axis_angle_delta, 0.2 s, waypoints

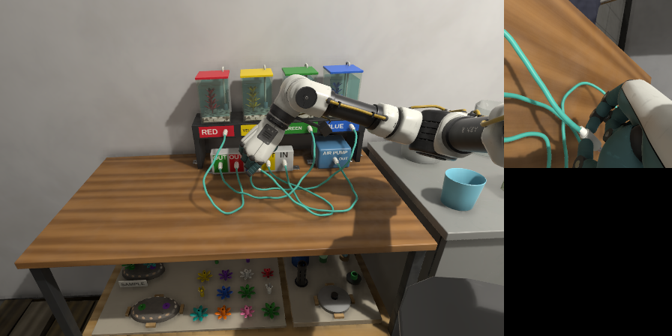R 504 -426 86, 45 -30 -84, 22 95 -22, 1, tips 18 35 106, 18 57 108, 7 45 63, -11 44 55, -22 42 50. Base. Camera 262 221 466, 31 -82 -48, -94 -34 -4

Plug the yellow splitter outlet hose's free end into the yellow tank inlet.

position: 0.5 -2.8 0.7; rotation: -0.12 0.09 -0.99 10.2; gripper: 0.0; thumb: 0.1 0.8 -0.4; index: 0.2 -0.9 -0.5; middle: 0.0 0.0 0.0; ring: 0.0 0.0 0.0; little: 0.0 0.0 0.0
base: 0.0 0.0 0.0
